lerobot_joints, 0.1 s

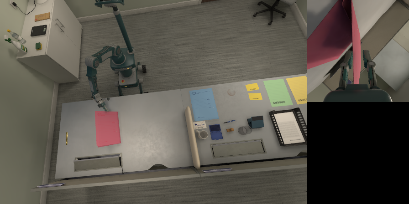R joints 26 49 98 -74 -50 88, 653 -144 852, 79 43 -43, 1 70 71, 20. Base. Camera 1074 433 2302, -30 -5 -95, 10 99 -9
{"j1.pos": 25.9, "j2.pos": 49.0, "j3.pos": 97.8, "j4.pos": -74.3, "j5.pos": -49.7, "j6.pos": 88.0, "grip.pos": 28, "forward.pos": 0.0, "left.pos": 0.0, "turn_left.pos": 0.0}

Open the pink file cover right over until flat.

{"j1.pos": 20.9, "j2.pos": 42.8, "j3.pos": 104.8, "j4.pos": -59.8, "j5.pos": -41.4, "j6.pos": 65.8, "grip.pos": 28, "forward.pos": 0.0, "left.pos": 0.2, "turn_left.pos": 0.0}
